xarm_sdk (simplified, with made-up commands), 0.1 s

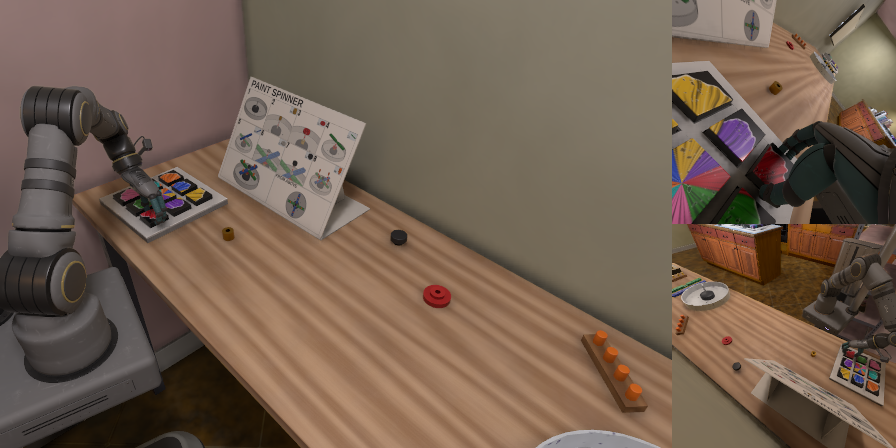R 290 311 873, -4 1 -100, 26 -96 -2, 43, tips 13 11 104, 18 67 105, 4 67 105. Base. Camera 139 -712 1556, 44 67 -60, 85 -53 2
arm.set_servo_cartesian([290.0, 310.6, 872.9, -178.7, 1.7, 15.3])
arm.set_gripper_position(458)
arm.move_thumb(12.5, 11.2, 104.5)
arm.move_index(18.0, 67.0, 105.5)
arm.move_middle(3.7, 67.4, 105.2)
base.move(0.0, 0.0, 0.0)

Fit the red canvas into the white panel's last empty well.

arm.set_servo_cartesian([289.2, 311.7, 870.9, -180.3, -0.2, 15.3])
arm.set_gripper_position(301)
arm.move_thumb(12.7, 27.2, 102.4)
arm.move_index(17.9, 56.9, 104.3)
arm.move_middle(4.6, 61.5, 104.2)
